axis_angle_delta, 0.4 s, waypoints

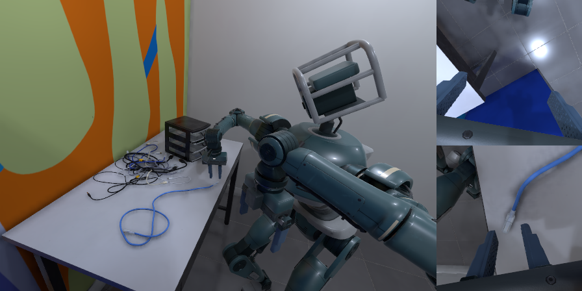R 219 -339 50, -11 7 -99, 79 -60 -13, 32. L 368 125 240, 0 0 -100, 0 100 0, 110. Camera 658 380 618, -47 -77 -43, -87 47 10

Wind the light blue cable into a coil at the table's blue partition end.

right position: -0.2 0.6 -2.9; rotation: -0.16 0.14 -0.98 1.5; gripper: 3.2
left position: 0.0 0.0 0.0
